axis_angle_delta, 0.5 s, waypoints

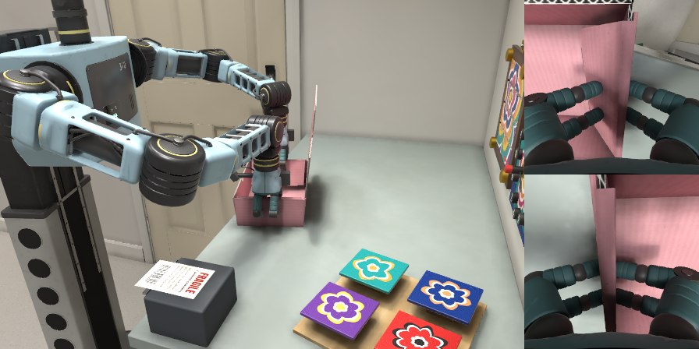R 438 6 20, 0 -1 -100, 2 100 -1, 4, tips 19 -12 106, 19 8 101, -19 9 102, -19 -11 102. L 441 234 44, 1 -4 -100, 1 100 -4, 22, tips 19 22 114, 19 -17 113, -19 -17 113, -19 21 114. Base. Camera 549 -852 517, -13 91 -40, 99 12 -5

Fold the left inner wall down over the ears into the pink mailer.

right position: -0.2 0.0 -1.0; rotation: -0.12 0.75 0.65 0.6; gripper: 0.0; thumb: 0.0 0.4 -0.4; index: 0.0 -0.6 -0.2; middle: 0.0 -0.6 -0.3; ring: 0.0 0.9 -0.3
left position: 0.1 0.4 -2.6; rotation: 1.00 0.03 -0.09 2.4; gripper: 1.3; thumb: 0.0 -0.4 -0.5; index: 0.0 0.6 0.1; middle: 0.0 0.6 0.0; ring: 0.0 -0.7 0.1
base: 0.0 0.0 0.0
